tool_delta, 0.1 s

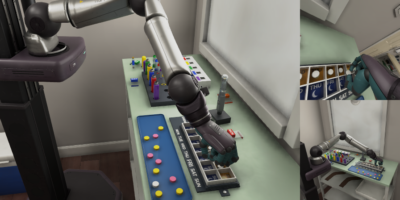R 183 529 535, -3 99 -11, 86 -3 -51, 4, tips 18 32 106, 18 60 108, 6 44 66, -10 41 59, -21 41 54. Base. Camera 571, 0 51 86, 100 1 0

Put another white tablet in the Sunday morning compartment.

R494530521499495511497t500501498i500496498m500500500r500500500l501500500 B500500500
